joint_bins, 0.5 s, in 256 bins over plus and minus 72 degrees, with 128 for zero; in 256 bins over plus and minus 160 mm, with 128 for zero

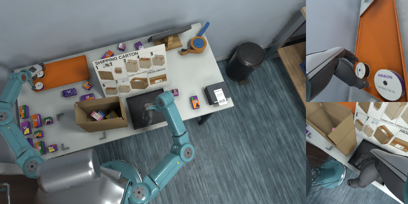R joints 78 34 -44 89 94 -113 30, 457 -171 982, -72 4 -69, 60 54 -59, 53, tips 15 13 124, 21 81 125, 4 81 125. L joints 99 63 -112 52 112 -31 -40, 611 607 835, 7 30 -95, -97 25 0, 71, tips 15 -4 125, 21 -89 125, 4 -91 125. Torso joints 232. Base. Camera 200 -288 2226, 28 8 -96, 26 -97 -1

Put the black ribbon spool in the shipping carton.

128 128 128 128 128 128 128 140 128 128 128 128 128 128 128 128 128 124 127 130 125 130 130 125 180 128 125 128 128 130 128 128 131 128 128 128 128 128
